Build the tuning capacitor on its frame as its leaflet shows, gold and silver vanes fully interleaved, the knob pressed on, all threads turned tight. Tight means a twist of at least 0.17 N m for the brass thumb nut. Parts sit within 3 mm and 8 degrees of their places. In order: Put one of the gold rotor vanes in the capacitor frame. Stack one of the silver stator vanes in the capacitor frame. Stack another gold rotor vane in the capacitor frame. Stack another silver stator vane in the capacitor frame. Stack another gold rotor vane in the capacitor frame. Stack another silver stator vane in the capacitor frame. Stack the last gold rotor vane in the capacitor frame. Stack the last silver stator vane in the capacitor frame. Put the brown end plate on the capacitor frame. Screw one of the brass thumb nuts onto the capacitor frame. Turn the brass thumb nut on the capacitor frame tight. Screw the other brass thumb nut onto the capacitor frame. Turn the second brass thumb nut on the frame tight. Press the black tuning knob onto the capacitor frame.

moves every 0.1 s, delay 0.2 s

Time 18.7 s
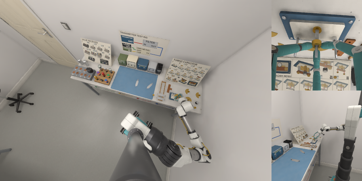C568 R623758335515580559423472558013t500483699i514508699m495502696e622704202

R498515499
R498511499
hold
R499502500
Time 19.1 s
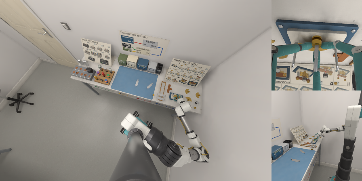C568 R623764335515580559423472558013t500483699i514508699m495502696e621706201

hold
hold
hold
Rt500503499i497495498
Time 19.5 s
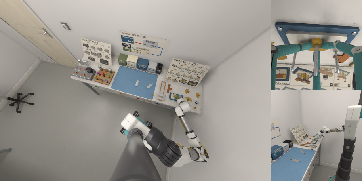C568 R623765335515580559423472558013t500483699i514508699m495502696e621707202

Rt500499500i500500501
Ri501500500m499501500
Rt500499500i502500500m498501500
R498498500t500498500i503500500m497502500
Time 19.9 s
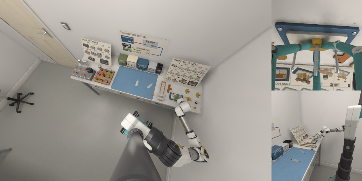C568 R624765335515580559423472558015t500481699i514510699m495503696e621707202

R498495500t500497500i503501500m497502500
R498488500t500491500i508504500m487508502
R499477500t500486501i512507500m481511503
R499461500t500483501i514508500m479512503
